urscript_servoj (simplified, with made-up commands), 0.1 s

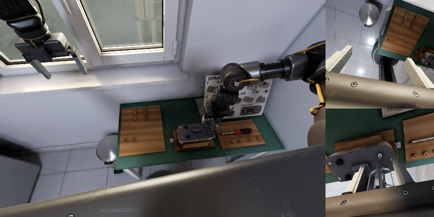R joints 84 47 -113 120 -68 -17 -16, 401 -310 185, 0 0 -100, -7 -100 0, 52. L joints 127 29 -119 100 -75 29 157, 532 252 481, 0 0 -100, 0 -100 0, 110. Torso joints 898. Base. Camera 120 -13 801, 54 -10 -84, -18 -98 0
right: servoj([1.4576, 0.8249, -1.9654, 2.0918, -1.1835, -0.3003, -0.2824])
right: rq_move(135)
left: servoj([2.2091, 0.5072, -2.0842, 1.7446, -1.3034, 0.5108, 2.7332])
left: rq_move(0)
set_torso([0.898])
set_base([0.000, 0.000, 0.0000])

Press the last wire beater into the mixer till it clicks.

right: servoj([1.5530, 0.8386, -1.9514, 2.1679, -1.2464, -0.2289, -0.2112])
left: servoj([2.2078, 0.5087, -2.0842, 1.7471, -1.3022, 0.5084, 2.7347])
set_torso([0.899])
set_base([0.000, 0.000, -0.0002])
